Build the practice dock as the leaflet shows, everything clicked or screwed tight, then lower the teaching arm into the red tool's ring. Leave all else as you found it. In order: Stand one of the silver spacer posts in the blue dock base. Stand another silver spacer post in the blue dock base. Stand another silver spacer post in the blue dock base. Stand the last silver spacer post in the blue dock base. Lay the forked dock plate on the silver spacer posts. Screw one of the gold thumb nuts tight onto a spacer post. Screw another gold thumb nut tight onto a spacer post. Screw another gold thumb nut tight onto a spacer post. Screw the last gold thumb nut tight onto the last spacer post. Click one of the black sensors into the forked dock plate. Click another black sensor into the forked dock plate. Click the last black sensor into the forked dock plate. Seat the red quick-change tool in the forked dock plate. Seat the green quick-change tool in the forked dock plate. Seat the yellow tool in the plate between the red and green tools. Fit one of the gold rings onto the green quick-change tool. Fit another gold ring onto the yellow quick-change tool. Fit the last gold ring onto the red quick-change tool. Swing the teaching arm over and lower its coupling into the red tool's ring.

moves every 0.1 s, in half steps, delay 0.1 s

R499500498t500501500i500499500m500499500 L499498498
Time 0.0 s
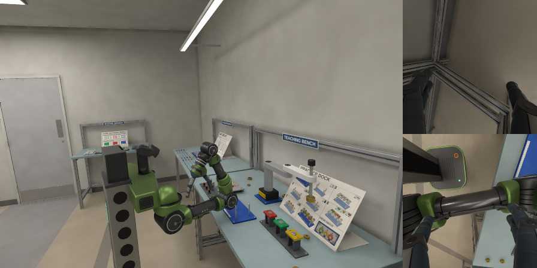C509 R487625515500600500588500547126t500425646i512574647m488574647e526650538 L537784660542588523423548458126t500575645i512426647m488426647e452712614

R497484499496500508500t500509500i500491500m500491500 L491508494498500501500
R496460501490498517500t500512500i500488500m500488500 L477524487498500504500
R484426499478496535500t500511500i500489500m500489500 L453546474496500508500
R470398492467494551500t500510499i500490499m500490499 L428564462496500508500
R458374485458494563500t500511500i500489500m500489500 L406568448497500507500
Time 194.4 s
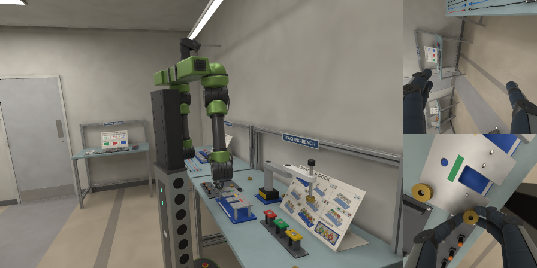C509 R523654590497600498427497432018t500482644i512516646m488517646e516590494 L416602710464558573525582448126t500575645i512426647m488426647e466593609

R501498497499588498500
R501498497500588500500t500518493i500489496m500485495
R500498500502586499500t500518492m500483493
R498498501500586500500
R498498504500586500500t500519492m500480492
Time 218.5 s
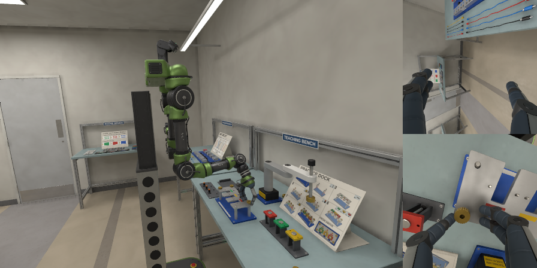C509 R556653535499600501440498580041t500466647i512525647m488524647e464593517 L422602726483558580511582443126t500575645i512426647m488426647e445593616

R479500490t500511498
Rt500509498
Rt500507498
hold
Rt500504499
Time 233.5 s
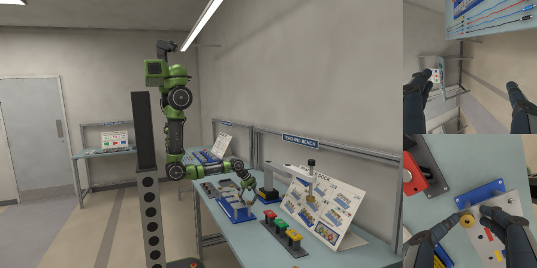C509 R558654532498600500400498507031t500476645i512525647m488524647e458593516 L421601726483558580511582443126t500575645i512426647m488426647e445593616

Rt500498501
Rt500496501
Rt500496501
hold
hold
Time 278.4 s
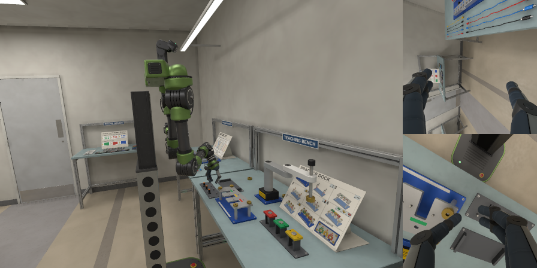C509 R510646602496600503422496563029t500477645i512523646m488523646e472593529 L422602726483558580511582443126t500575645i512426647m488426647e445593616

R463572605502474503500
R468588585501480502500
R480592555503488501500
R489588530
R495576511503498501500
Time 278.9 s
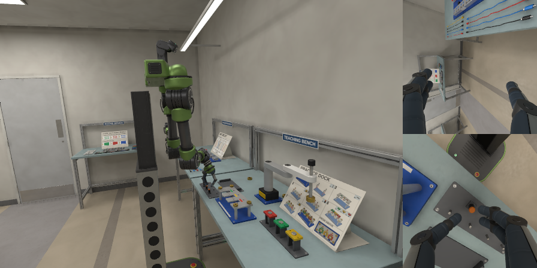C509 R505663619495600502415495552029t500477645i512523646m488523646e474590544 L422602726483558580511582443126t500575645i512426647m488426647e445593616

R497564499
R498542497
hold
hold
hold
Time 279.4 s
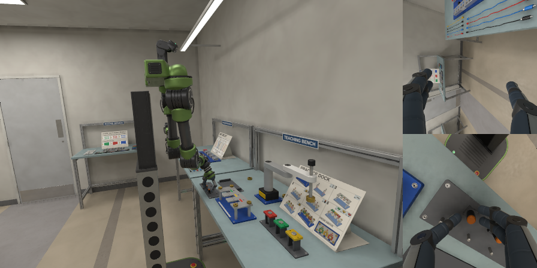C509 R504671619495600503415494552029t500477645i512523646m488523646e475589546 L422602726483558580511582443126t500575645i512426647m488426647e445593616

hold
Rt500504500i500496500m500495500
R500498500502500499500
Ri500495500m500495500
Rt500504500i500495500m500495500
Ri500496500m500495500
Rt500504500i500495500m500495500
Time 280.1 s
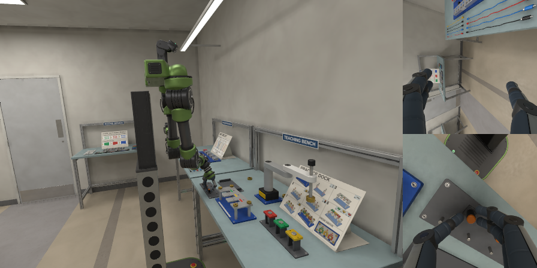C509 R505671620495600503415494552018t500482645i512517646m488517647e475589546 L422602726483558580511582443126t500575645i512426647m488426647e445593616

Rt500504500i500495500m500495500
Rt500504500i500495500m500495500
Rt500504500i500495500m500495500
Rt500499500i500495500m500495500
Rt500501499i500499499m500499499
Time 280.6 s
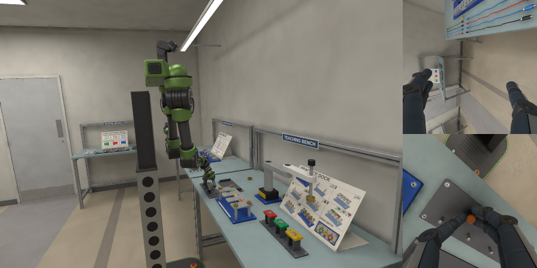C509 R505671620495600503415494552008t500486645i512511647m488510647e475589546 L422602726483558580511582443126t500575645i512426647m488426647e445593616

R501498497t500505498i500497498m500497498
R501488497t500510496i500495497m500495497
R501474497t500510496i500494497m500494497
R499464498
R498462497i500493498m500494498
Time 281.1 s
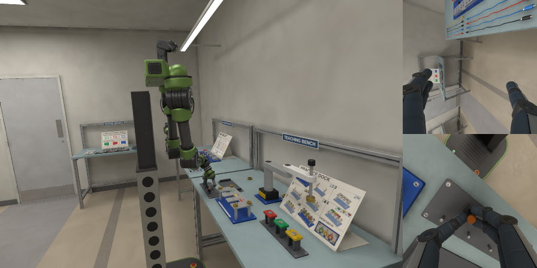C509 R505668620495600503415494552005t500488644i512511646m488510646e475590545 L422602726483558580511582443126t500575645i512426647m488426647e445593616

R498472497t500507498
hold
R499494498
hold
hold
R508458487500494500500
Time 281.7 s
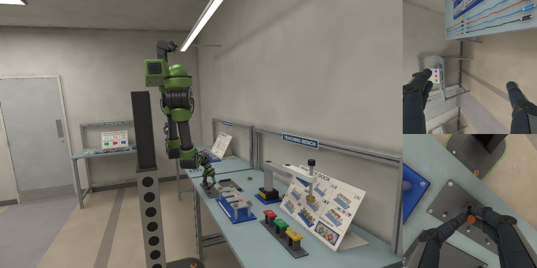C509 R505665619495600503415494552005t500487645i512510646m488510646e474590544 L422602726483558580511582443126t500575645i512426647m488426647e445593616

R520420472500490500500
R541396450501484502500
R560400432501484502500
R577416421501486502500
R590432416498494501500
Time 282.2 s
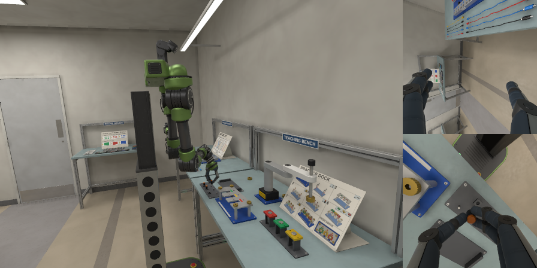C509 R513648611494600504410493544005t500487645i512510646m488510646e474592534 L422602726483558580511582443126t500575645i512426647m488426647e445593616

R599450415498502501500
R605466413498508501500
R609484411500512500500
R605502409500514500500
R596520410499514498500
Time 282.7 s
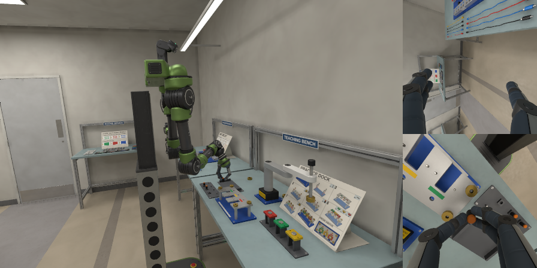C509 R534642594492600504413491548005t500487645i512510646m488510646e475593528 L422602726483558580511582443126t500575645i512426647m488426647e445593616

R582532415499510498500
R558540436499506498500
R535544456
R516532477
hold
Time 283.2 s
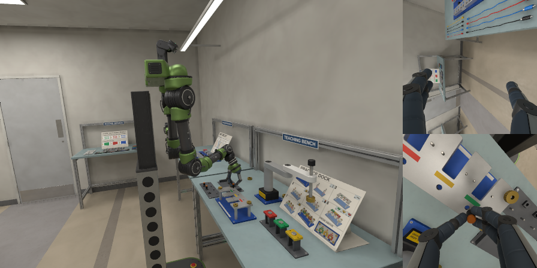C509 R545649581492600504415492552005t500487645i512510646m488510646e475593525 L422602726483558580511582443126t500575645i512426647m488426647e445593616

R499506496
hold
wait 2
R499500498
R499502498
R499504498499500503500
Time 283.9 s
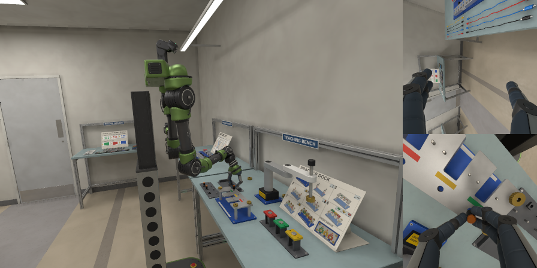C509 R546650581493600504415492552005t500487645i512510646m488510646e475593525 L422602726483558580511582443126t500575645i512426647m488426647e445593616

R499506498
R499508498
R499508498
R499508498
R498508497
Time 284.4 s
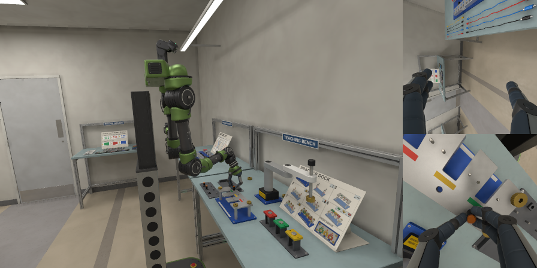C509 R546652581492600503415491552005t500487645i512510646m488510646e476593526 L422602726483558580511582443126t500575645i512426647m488426647e445593616

hold
hold
hold
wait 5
R498504497t500511496i500490496m500492497
R498510497t500511495i500490495m500491496
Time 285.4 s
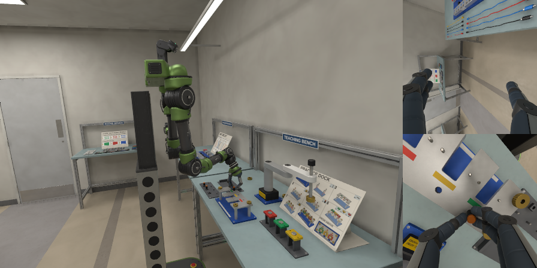C509 R546653581492600503415491552005t500487645i512510646m488510646e476593526 L422602726483558580511582443126t500575645i512426647m488426647e445593616

R498518497t500512495i500489495m500490496
R496522498
hold
R496518498500500500500
R496506498
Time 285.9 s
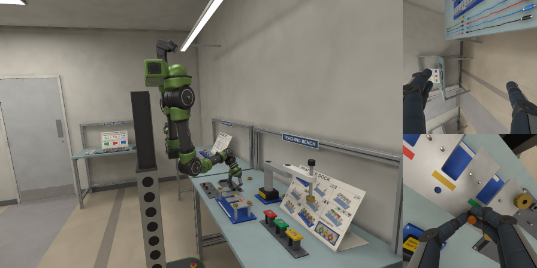C509 R546654581492600504415492552003t500489644i512510646m488509646e476593526 L421602726484558580512582443126t500575645i512426647m488426647e445593616

R496496498
R496490498
R496490498
R496490498
hold
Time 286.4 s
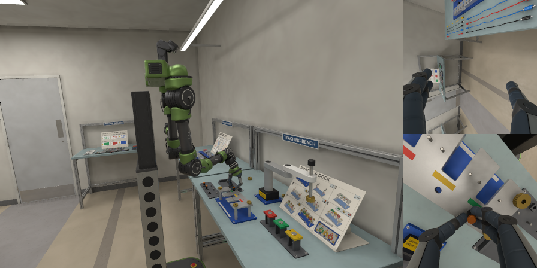C509 R546653581492600503415491552004t500488644i512510646m488509646e475593525 L422602726483558580511582443126t500575645i512426647m488426647e445593616

hold
Ri500491497
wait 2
R498496497t500506497i500495498m500495498
R498500497t500501500i500500499m500500499
Rt500498500i500502500m500502500
R497494499t500497500i500503500m500503500
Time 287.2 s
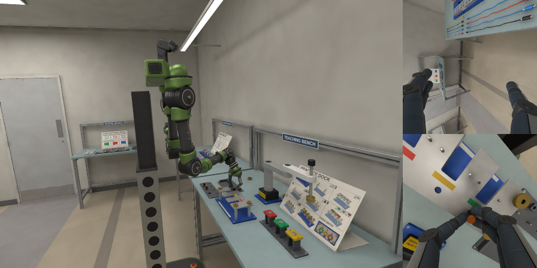C509 R545653581492600503415492552007t500487645i512511647m488510646e475593525 L422602726483558580511582443126t500575645i512426647m488426647e445593616

R496472505t500496500i500504500m500504500
R492448517t500492500i500510500m500510500
R478436549t500490500i500510500m500512500
R457438578499504498500t500493500m500509500
R431456601499512498500t500497500
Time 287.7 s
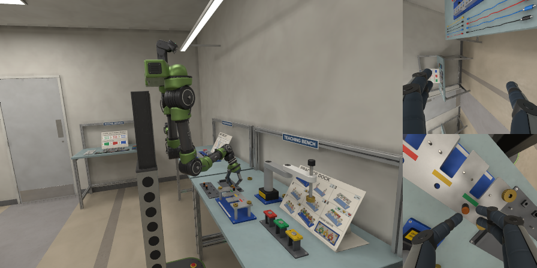C509 R543645587492600503415492552028t500476645i512521647m488522646e477593528 L422602726483558580511582443126t500575645i512426647m488426647e445593616

R412476609499518498500i500502500m500501500
R399500608502520499500
R393518602502518499500
R393534598500514500500
R396546596500508500500
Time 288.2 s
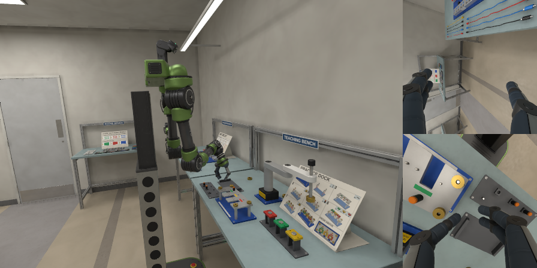C509 R524644609495600504422493562030t500476645i512523647m488523646e478591539 L422602726483558580511582443126t500575645i512426647m488426647e445593616

R400556595500502500500
R405564594500494500500
R412570594500486500500
R420574591500482500500
R438572576503480501500
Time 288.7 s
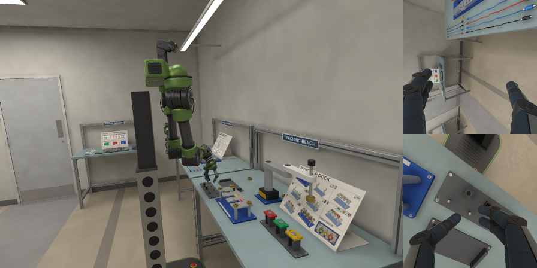C509 R506657628495600502419495559030t500476645i512523647m488523646e476586554 L422602726483558580511582443126t500575645i512426647m488426647e445593616

R456566557503482501500
R475562531
R487558513
R494542502
hold
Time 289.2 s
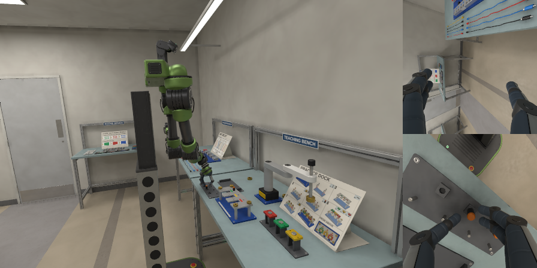C509 R500670636495600503415494552030t500476645i512523647m488523646e476581564 L422602726483558580511582443126t500575645i512426647m488426647e445593616

hold
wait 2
R502498499t500503500i500496500m500496500
R503498501500498500500t500504500i500495500m500495500
Ri500495500
Rt500504500i500495500m500495500
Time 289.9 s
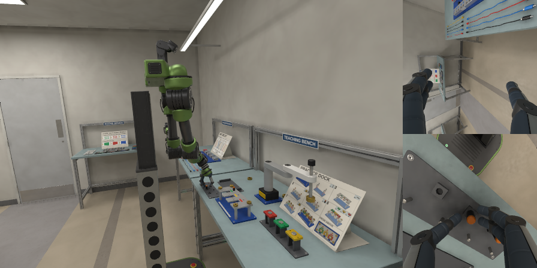C509 R500671636495600503415494552024t500478645i512520647m488520646e476581565 L422602726483558580511582443126t500575645i512426647m488426647e445593616

Rt500504500i500495500m500495500
Ri500495500m500495500
Rt500504501i500495500m500495500
Rt500504501i500495500m500495500
Rt500504500i500495500m500495500
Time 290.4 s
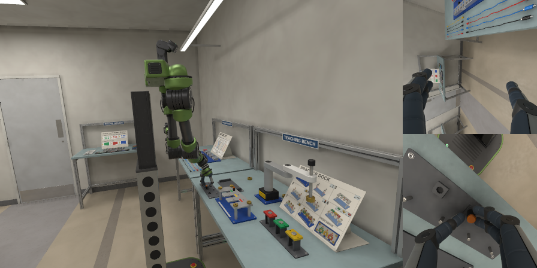C509 R501671636495600503414494551012t500484645i512513647m488513647e476581565 L422602726483558580511582443126t500575645i512426647m488426647e445593616

Rt500506500i500495500m500495500
Rt500502499i500499499m500499499
R501496497t500505498i500496498m500497498
R501486497t500508496i500494497m500494497
R499474498t500510496i500492497m500492497
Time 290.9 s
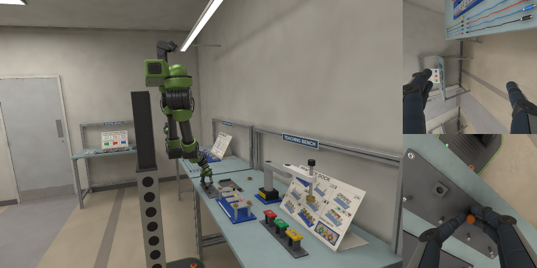C509 R501671636495600503414494551007t500486646i512511647m488511646e476581565 L422602726483558580511582443126t500575645i512426647m488426647e445593616

R498464497
R498464497i500492497
R498472497
hold
hold
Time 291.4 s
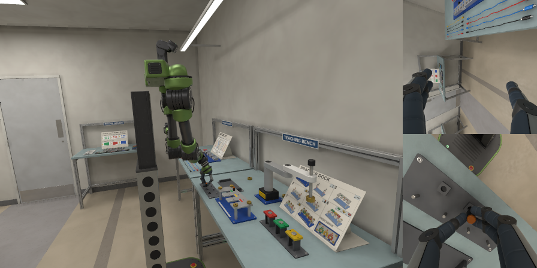C509 R501665636495600503414494551005t500487645i512510647m488510646e476582562 L422602726483558580511582443126t500575645i512426647m488426647e445593616

hold
hold
hold
R510460486
R522422473502498499500
R540402448502496499500
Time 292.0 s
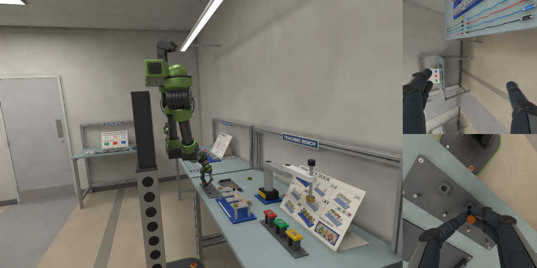C509 R501662636495600503414494551005t500487645i512510647m488510646e476584559 L422602726483558580511582443126t500575645i512426647m488426647e445593616

R553410425500494500500
R564428405
R567442393498496501500
R568456383
R566464380500498500500
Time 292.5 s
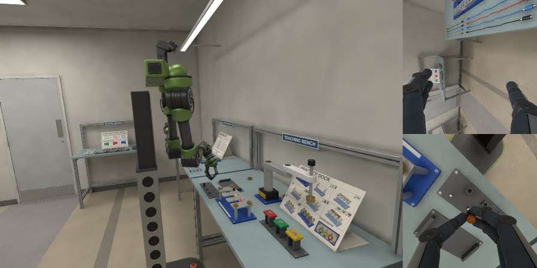C509 R512646620494600503413493549005t500487645i512510646m488510646e476590542 L422602726483558580511582443126t500575645i512426647m488426647e445593616

R563472377
R562476375
R561482373
R563488372499502498500
R565494375
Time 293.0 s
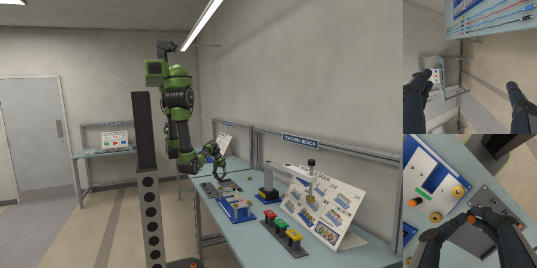C509 R525641596494600504412493548005t500487645i512510646m488510646e473593525 L422602726483558580511582443126t500575645i512426647m488426647e445593616

R568500376498504501500
R571506381498504501500
R576514388500506500500
R579524402
R577534421499504498500
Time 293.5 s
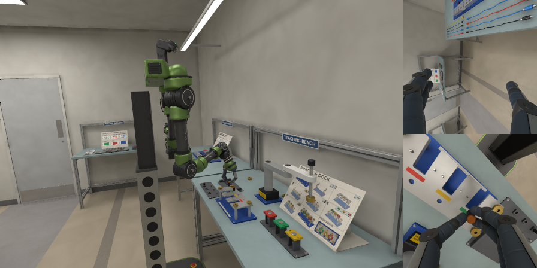C509 R540642572493600504414492550005t500487645i512510646m488510646e468594517 L422602726483558580511582443126t500575645i512426647m488426647e445593616

R560542447
R542544469
R523534487
hold
hold
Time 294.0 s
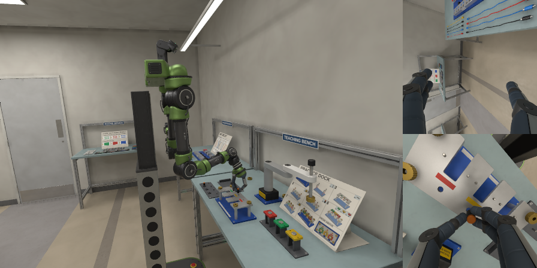C509 R550649563493600503415492551005t500487645i512510646m488510646e469594519 L422602726483558580511582443126t500575645i512426647m488426647e445593616

hold
hold
R497502499
hold
R497504499
R497504499
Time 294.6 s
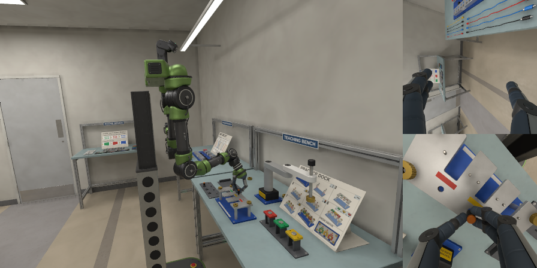C509 R550650564494600503415493551005t500487645i512510646m488510646e469594519 L422602726483558580511582443126t500575645i512426647m488426647e445593616

R497508499
R499510498
R499510498
R499508498
hold
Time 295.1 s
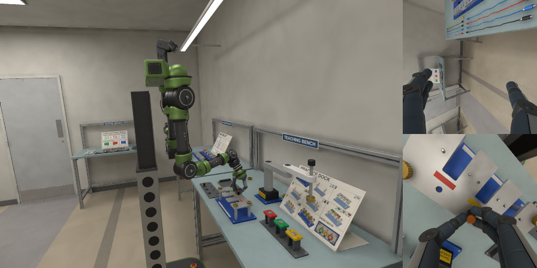C509 R550652564494600503415493551005t500487645i512510646m488510646e469594519 L422602726483558580511582443126t500575645i512426647m488426647e445593616

hold
hold
hold
R499506498t500511495i500489495m500491496
R499512498t500512495m500490496
R499518498
